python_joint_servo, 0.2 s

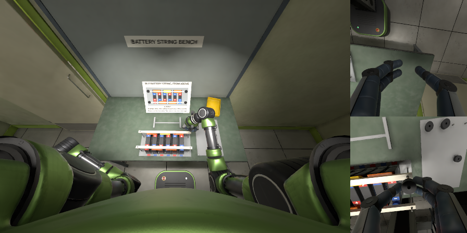R joints -7 -2 109 38 -98 107, 442 -111 1049, 0 -3 -100, -3 -100 3, 20, tips 0 -20 144, 12 18 146, -12 17 146. L joints 60 -5 113 -20 -73 -148, 249 587 1051, 0 -1 -100, -3 100 -1, 26, tips 0 22 145, 12 -21 147, -12 -21 147. Torso joints 845. Base. Head 0 60. Camera 99 2 1834, 50 0 -87, 0 -100 0
right.servo_j([-0.126, -0.040, 1.906, 0.665, -1.704, 1.871])
right.gripper.move(0.020)
right.move_thumb(0.000, -0.020, 0.144)
right.move_index(0.012, 0.018, 0.146)
right.move_middle(-0.012, 0.017, 0.146)
left.servo_j([1.049, -0.094, 1.966, -0.358, -1.277, -2.585])
left.gripper.move(0.026)
left.move_thumb(0.000, 0.022, 0.145)
left.move_index(0.012, -0.021, 0.147)
left.move_middle(-0.012, -0.021, 0.147)
torso.move(0.845)
base.move(0.000, 0.000, 0.000)
head.move(-0.001, 1.048)

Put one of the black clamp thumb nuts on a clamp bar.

right.servo_j([-0.129, -0.044, 1.870, 0.668, -1.680, 1.847])
right.gripper.move(0.005)
right.move_thumb(0.000, -0.006, 0.139)
right.move_index(0.012, 0.006, 0.142)
right.move_middle(-0.012, 0.003, 0.142)
left.move_thumb(0.000, 0.021, 0.146)
head.move(-0.002, 1.046)
